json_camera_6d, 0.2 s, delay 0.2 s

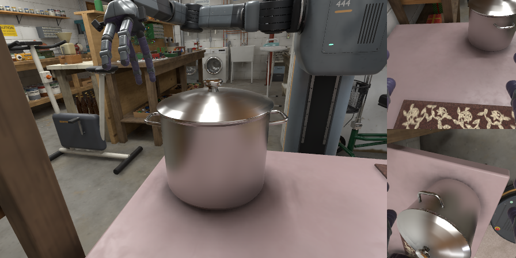R -159 -152 548, 15 99 0, 15 -3 99, 151, tips 22 -88 176, 22 88 176, -22 88 176, -22 -88 176. L 442 -77 155, -87 40 30, 20 -29 94, 151, tips 22 88 176, 22 -88 176, -22 -88 176, -22 88 176. Camera 319, -5 -92 -39
{"right": {"position": [-0.159, -0.152, 0.548], "rotation": [-0.977, 0.146, 0.153, 0.150, -0.027, 0.988], "gripper": 0.151, "thumb": [0.022, -0.088, 0.176], "index": [0.022, 0.088, 0.176], "middle": [-0.022, 0.088, 0.176], "ring": [-0.022, -0.088, 0.176]}, "left": {"position": [0.442, -0.077, 0.155], "rotation": [-0.461, -0.871, -0.170, 0.196, -0.287, 0.938], "gripper": 0.151, "thumb": [0.022, 0.088, 0.176], "index": [0.022, -0.088, 0.176], "middle": [-0.022, -0.088, 0.176], "ring": [-0.022, 0.088, 0.176]}}

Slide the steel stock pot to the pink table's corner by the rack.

{"done": true}
